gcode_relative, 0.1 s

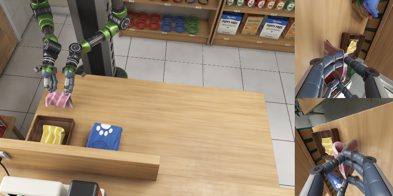R 543 -32 136, 56 12 -82, -83 4 -56, 0, tips 0 -5 141, 12 6 144, -12 7 144. L 539 60 137, 72 -4 -69, 69 13 71, 0, tips 0 8 143, 12 -9 145, -12 -9 144. Base. Camera 1303 588 1356, -55 -6 -83, -17 99 4

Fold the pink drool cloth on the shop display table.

T1 G91 G1 X-1.5 Y0.3 Z-1.0 A0.4 B0.4 C0.1 S0.0
T2 G91 G1 X-1.4 Y0.2 Z-1.0
